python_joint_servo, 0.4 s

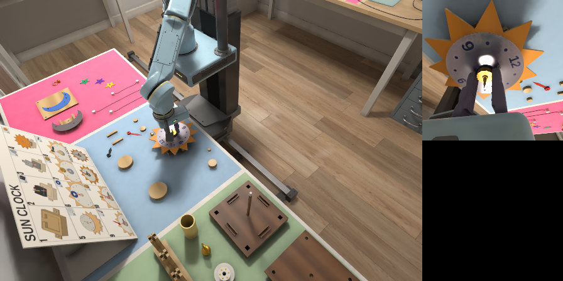R joints -65 56 -30 70 7 73 116, 470 491 859, 1 -1 -100, 98 -21 1, 23. Torso joints 460. Base. Camera 696 1041 1525, -36 -50 -79, -76 65 -6
arm.servo_j([-1.139, 0.969, -0.526, 1.216, 0.122, 1.267, 2.018])
arm.gripper.move(0.023)
torso.move(0.460)
base.move(0.000, 0.000, 0.000)

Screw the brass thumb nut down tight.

arm.servo_j([-1.192, 0.983, -0.632, 1.242, 0.213, 1.282, 2.337])
arm.gripper.move(0.018)
